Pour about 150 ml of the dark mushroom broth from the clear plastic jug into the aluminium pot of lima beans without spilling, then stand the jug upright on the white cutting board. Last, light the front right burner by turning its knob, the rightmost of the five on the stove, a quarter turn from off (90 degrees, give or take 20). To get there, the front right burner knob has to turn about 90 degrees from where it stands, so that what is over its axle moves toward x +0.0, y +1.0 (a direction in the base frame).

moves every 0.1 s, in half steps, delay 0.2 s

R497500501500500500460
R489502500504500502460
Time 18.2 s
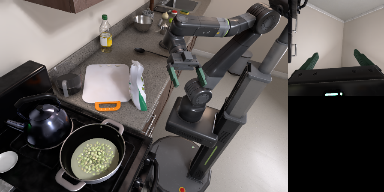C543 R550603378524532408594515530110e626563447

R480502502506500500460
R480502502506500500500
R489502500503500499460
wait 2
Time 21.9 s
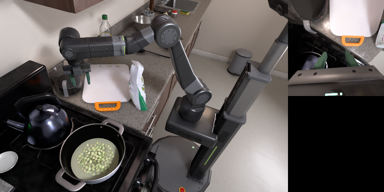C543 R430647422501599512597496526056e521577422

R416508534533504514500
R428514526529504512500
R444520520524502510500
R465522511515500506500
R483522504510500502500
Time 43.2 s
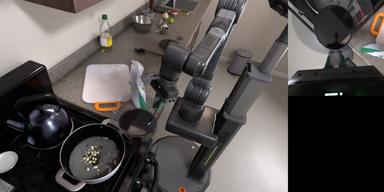C543 R521632374486599493454499589012e590555445

R463470547494502515500
R453464560490500518500
R446458573490498520500
R443458578492498518500
R443460578493496517500
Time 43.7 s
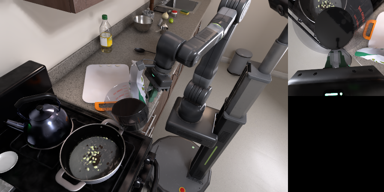C543 R511626386476596488454500589012e597556450

R441464577493496517500
R439466578493498517500
R439472578494500515500
R437476578495500513500
R437484578495502511500
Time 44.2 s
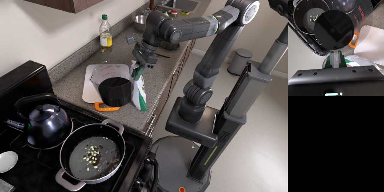C543 R495617407466592481451500587012e602556446

R436490579496502509500
R436496579496502509500
R437502578497504507500
R441512577
R445520579498504506500
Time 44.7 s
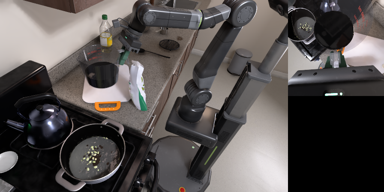C543 R477616428462590479452500588012e590554439

R450528579
R454532578
R463540578
R469544578500498504500
R476550577500494504500
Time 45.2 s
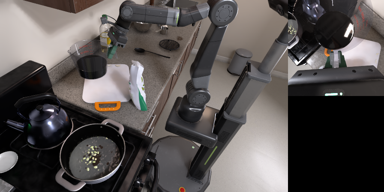C543 R462624450461590480454500589012e572555439

R482552575498492506500
R489556573498492506500
R496558572498490504500
R501560570498488504500
R503560571498486506500
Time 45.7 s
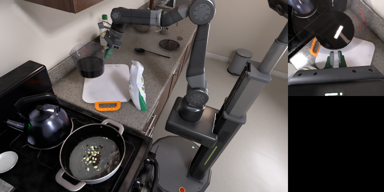C543 R456641471462590477448500585012e557558447

R508558564498486506500
R511554557498484506500
R512550549498484504500
R513546542498488504500
R512542529498490506500
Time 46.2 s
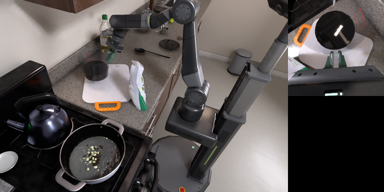C543 R457658488466590472436499577012e545564457

R510538517496494505500
R506532507
R502526501497498503500
R501516498
R502514496497500501533
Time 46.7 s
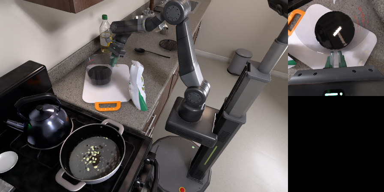C543 R459671495468590471431499572012e539568463

hold
hold
hold
hold
hold
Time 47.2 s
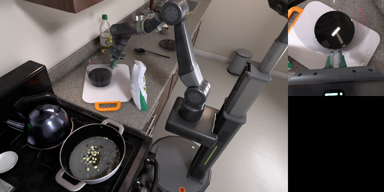C543 R459673494468590470431500572028e538568463

hold
hold
hold
hold
R503498497
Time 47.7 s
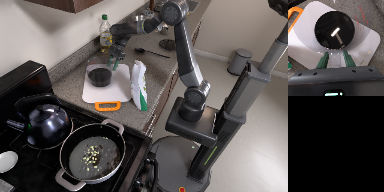C543 R459674494468590469431500572045e538568463

hold
hold
hold
hold
R509478504
